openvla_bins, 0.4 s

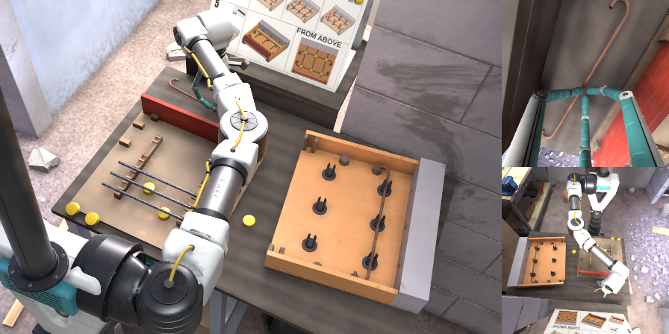R -108 -177 1605, -7 58 81, -53 66 -53, 8, tips 0 -11 199, 9 5 200, -9 5 200. Base. Camera 1243, 6 -57 -82

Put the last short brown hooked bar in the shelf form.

131 129 127 128 128 128 28 128 128 128 128 128 128 128 128 128 128 128 128
